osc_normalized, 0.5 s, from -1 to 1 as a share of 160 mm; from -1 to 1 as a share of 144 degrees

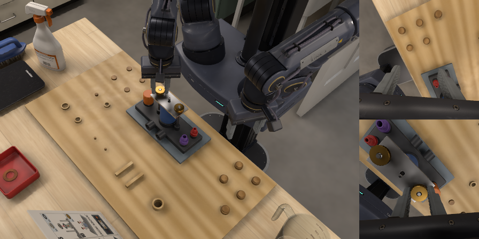R 379 -31 165, 0 0 -100, 79 -62 0, 29. L 348 262 237, 0 0 -100, 89 -46 0, 66. Base. Camera 873 507 1014, -44 -39 -81, -73 68 6

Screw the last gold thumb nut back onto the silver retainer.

[-0.002, 0.001, 0.000, 0.000, 0.000, 0.028, 0.24, 0.000, 0.000, 0.000, 0.000, 0.000, 0.000, -0.20, 0.000, 0.000, 0.000]
